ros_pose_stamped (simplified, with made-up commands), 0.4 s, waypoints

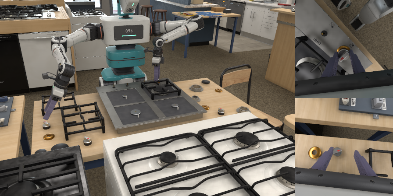R 566 -563 869, -2 -50 -86, -100 4 0, 71. L 306 149 870, 0 0 -100, -83 56 0, 37. Base. Camera 1798 -459 1529, -84 30 -45, 33 94 2
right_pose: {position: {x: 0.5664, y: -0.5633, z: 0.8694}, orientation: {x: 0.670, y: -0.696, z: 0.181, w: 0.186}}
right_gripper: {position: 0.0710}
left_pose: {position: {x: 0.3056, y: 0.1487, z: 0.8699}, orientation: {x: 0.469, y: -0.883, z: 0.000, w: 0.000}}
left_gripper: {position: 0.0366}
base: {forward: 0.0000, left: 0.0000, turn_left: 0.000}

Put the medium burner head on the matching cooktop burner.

right_pose: {position: {x: 0.5663, y: -0.5632, z: 0.8695}, orientation: {x: 0.670, y: -0.696, z: 0.181, w: 0.186}}
left_pose: {position: {x: 0.3056, y: 0.1492, z: 0.8716}, orientation: {x: 0.469, y: -0.883, z: -0.001, w: 0.001}}
left_gripper: {position: 0.0486}
base: {forward: -0.0001, left: 0.0000, turn_left: 0.000}
